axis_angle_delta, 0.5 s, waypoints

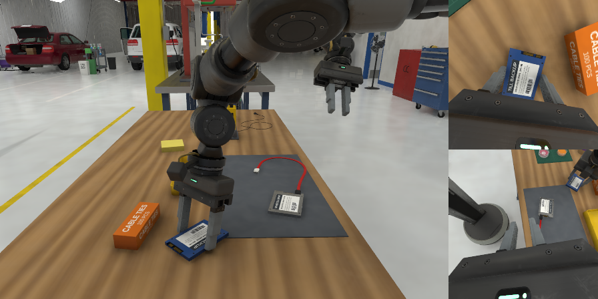R 495 81 194, -39 57 -72, 68 71 19, 25. L 555 495 15, -2 25 -97, 100 2 -2, 69. Camera 169 800 362, 67 -66 -34, -71 -71 -1

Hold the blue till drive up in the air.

right position: -0.1 -0.7 -0.5; rotation: 0.27 0.73 -0.63 22.4
left position: 0.4 -3.5 4.9; rotation: 0.00 -0.04 -1.00 11.5; gripper: 5.9
